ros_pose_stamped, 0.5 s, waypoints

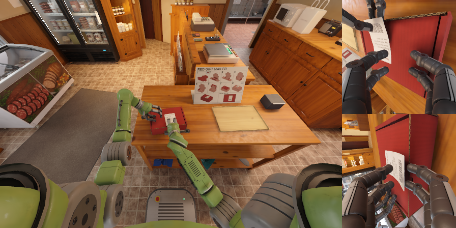R 520 -4 969, 81 10 -58, -57 -8 -82, 25, tips 18 -18 147, 18 23 147, -18 18 147, -18 -18 146. L 586 94 971, 6 -61 -79, -10 78 -62, 40, tips 19 28 147, 18 -28 147, -18 -28 147, -18 28 146. Base. Head 0 52. Camera 108 0 1602, 62 0 -79, 0 -100 0
right_pose: {position: {x: 0.5203, y: -0.0042, z: 0.9692}, orientation: {x: -0.668, y: 0.586, z: -0.305, w: 0.343}}
right_gripper: {position: 0.0247}
right_thumb: {thumb_x: 0.0184, thumb_y: -0.0180, thumb_z: 0.1467}
right_index: {index_x: 0.0184, index_y: 0.0227, index_z: 0.1475}
right_middle: {middle_x: -0.0184, middle_y: 0.0182, middle_z: 0.1467}
right_ring: {ring_x: -0.0184, ring_y: -0.0177, ring_z: 0.1464}
left_pose: {position: {x: 0.5855, y: 0.0937, z: 0.9713}, orientation: {x: -0.057, y: 0.944, z: -0.326, w: 0.010}}
left_gripper: {position: 0.0397}
left_thumb: {thumb_x: 0.0189, thumb_y: 0.0279, thumb_z: 0.1467}
left_index: {index_x: 0.0184, index_y: -0.0278, index_z: 0.1470}
left_middle: {middle_x: -0.0184, middle_y: -0.0282, middle_z: 0.1466}
left_ring: {ring_x: -0.0184, ring_y: 0.0277, ring_z: 0.1462}
base: {forward: 0.0000, left: 0.0000, turn_left: 0.000}
head: {pan: 0.000, tilt: 0.902}

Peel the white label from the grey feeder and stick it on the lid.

right_pose: {position: {x: 0.5253, y: -0.0027, z: 0.9708}, orientation: {x: -0.668, y: 0.585, z: -0.306, w: 0.344}}
right_gripper: {position: 0.0205}
right_thumb: {thumb_x: 0.0184, thumb_y: -0.0179, thumb_z: 0.1466}
right_index: {index_x: 0.0184, index_y: 0.0178, index_z: 0.1461}
right_middle: {middle_x: -0.0184, middle_y: 0.0180, middle_z: 0.1463}
right_ring: {ring_x: -0.0184, ring_y: -0.0179, ring_z: 0.1464}
left_pose: {position: {x: 0.5848, y: 0.0940, z: 0.9689}, orientation: {x: -0.057, y: 0.943, z: -0.328, w: 0.005}}
left_gripper: {position: 0.0417}
left_thumb: {thumb_x: 0.0188, thumb_y: 0.0294, thumb_z: 0.1468}
left_index: {index_x: 0.0184, index_y: -0.0279, index_z: 0.1469}
left_middle: {middle_x: -0.0184, middle_y: -0.0283, middle_z: 0.1469}
left_ring: {ring_x: -0.0184, ring_y: 0.0325, ring_z: 0.1481}
head: {pan: 0.008, tilt: 0.902}
